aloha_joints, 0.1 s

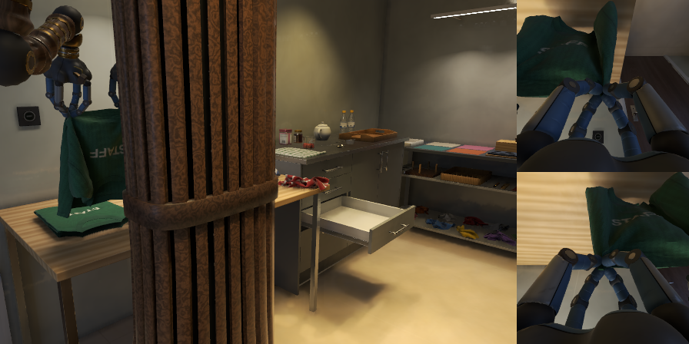R joints -18 -13 -6 129 -9 -99 -24, 471 -98 1246, 31 0 -95, 67 71 22, 8, tips 0 -15 174, 13 -2 173, 0 13 174, -9 3 172. L joints -69 -17 37 129 0 -100 -9, 469 103 1245, 31 0 -95, -68 70 -22, 7, tips 0 13 174, 14 0 174, 0 -13 173, -8 2 171. Torso joints 839. Base. Camera -809 518 1319, 69 -69 -22, -71 -70 0
[-1.210, -0.296, 0.642, 2.248, 0.000, -1.747, -0.164, 0.04, 0.000, 0.013, 0.174, 0.014, 0.000, 0.174, 0.000, -0.013, 0.173, -0.008, 0.002, 0.171, -0.315, -0.221, -0.110, 2.245, -0.155, -1.728, -0.421, 0.04, 0.000, -0.015, 0.174, 0.013, -0.002, 0.173, 0.000, 0.013, 0.174, -0.009, 0.003, 0.172, 0.839, 0.000, 0.000, 0.000]

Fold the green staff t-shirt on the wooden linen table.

[-1.211, -0.296, 0.642, 2.248, 0.000, -1.748, -0.165, 0.00, 0.000, -0.006, 0.160, -0.017, 0.000, 0.149, 0.000, 0.019, 0.148, 0.018, 0.000, 0.150, -0.314, -0.222, -0.110, 2.246, -0.155, -1.728, -0.421, 0.00, 0.000, 0.006, 0.160, -0.018, 0.000, 0.149, 0.000, -0.019, 0.148, 0.020, 0.000, 0.148, 0.839, 0.000, 0.000, 0.000]
